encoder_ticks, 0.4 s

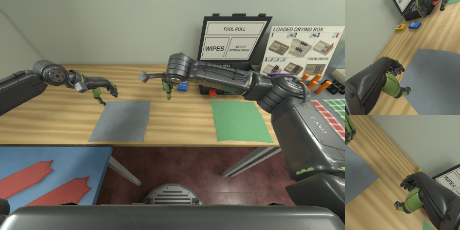R joints 84 18 -81 100 48 -82 67, 525 26 122, 6 1 -100, 97 23 6, 47, tips 15 16 124, 21 78 125, 4 78 125, -13 78 122, -28 81 110. L joints 84 70 -84 101 90 -51 -3, 513 302 94, 2 -2 -100, -84 55 -3, 48, tips 15 -15 125, 21 -79 126, 4 -78 125, -13 -79 122, -28 -81 109. Torso joints 342. Base. Head 0 52. Camera 98 2 504, 61 0 -79, 0 -100 0
3001,2255,1131,3183,2592,1114,2816,47,15,16,124,21,78,125,4,78,125,-13,78,122,-28,81,110,2998,2842,1089,3200,3070,1462,2020,48,15,-15,125,21,-79,126,4,-78,125,-13,-79,122,-28,-81,109,342,0,0,2048,2049,2641

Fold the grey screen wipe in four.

2954,2120,1091,3127,2527,1077,2909,48,15,16,124,21,78,125,4,78,125,-13,78,122,-28,80,109,2960,2915,1063,3276,2940,1513,2191,48,15,-15,125,21,-78,126,4,-78,125,-13,-79,121,-28,-81,109,343,0,0,2048,2050,2641
